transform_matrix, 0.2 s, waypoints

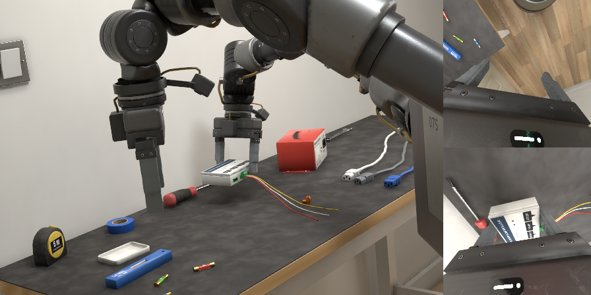R 368 -789 866, 16 21 -97, -80 61 -1, 81. L 525 -56 1037, 0 0 -100, 0 100 0, 110. Camera 471 913 1300, -4 -98 -22, -99 7 -12
right matrix: -0.583 -0.796 0.163 0.368 -0.769 0.606 0.205 -0.789 -0.262 -0.006 -0.965 0.866; gripper: 0.081
left matrix: -1.000 0.000 0.000 0.525 0.000 1.000 0.000 -0.056 0.000 0.000 -1.000 1.037; gripper: 0.110

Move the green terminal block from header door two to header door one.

right matrix: -0.584 -0.796 0.159 0.359 -0.768 0.606 0.209 -0.775 -0.263 0.000 -0.965 0.925; gripper: 0.071
left matrix: -1.000 0.001 0.001 0.525 0.001 1.000 -0.001 -0.055 -0.001 -0.001 -1.000 1.037
